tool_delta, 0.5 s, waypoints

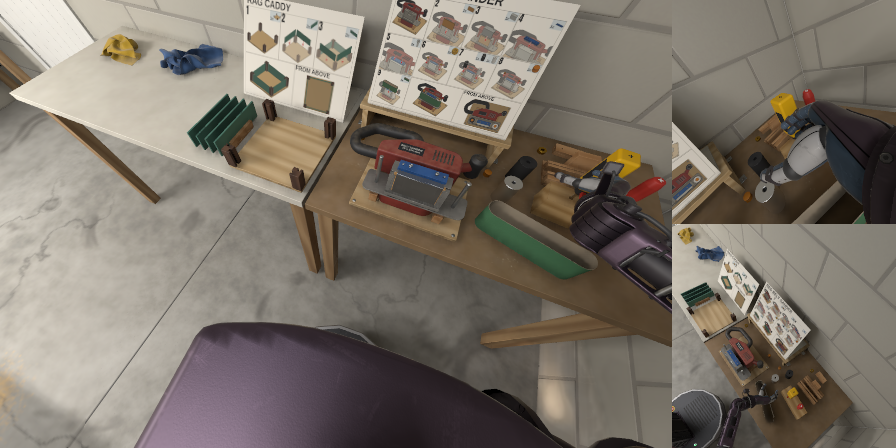R 499 411 337, 0 48 88, 100 1 0, 61, tips 12 3 105, 18 77 106, 4 76 105, -10 77 102, -23 78 90. Base. Head 19 61. Camera 627, 0 88 48, 100 0 0

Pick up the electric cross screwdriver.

R489553497463519516501t500500500i500500500m500500500r500499500 B500500500
